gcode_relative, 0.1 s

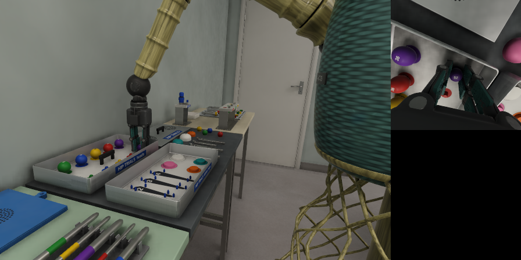R 756 -169 32, -1 0 -100, -100 3 1, 25. Base. Camera 403 613 320, 17 -95 -25, -98 -18 4

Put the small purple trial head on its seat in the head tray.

G91 G1 X0.0 Y0.0 Z0.0 A0.0 B0.0 C0.0 S23.0
